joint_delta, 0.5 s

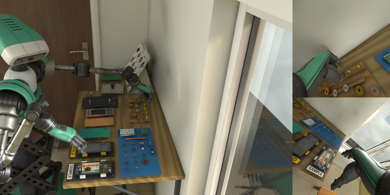R joints -4 46 60 135 72 -109 5, 322 -435 1029, 0 0 -100, 100 0 0, 96, tips 15 -12 123, 21 106 124, 4 106 125, -13 107 122, -28 104 102. L joints 86 13 -66 59 44 -72 43, 708 51 943, 0 -2 -100, -100 0 0, 7, tips 15 -31 124, 16 -62 125, 6 -44 75, -10 -40 66, -22 -39 60. Torso joints 220. Base. Camera 495 -1339 1761, 13 87 -48, 99 -14 3

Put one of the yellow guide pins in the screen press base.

L474494495475484539497501t500501501i500500500m500500500r500500500l500500500 B500500500
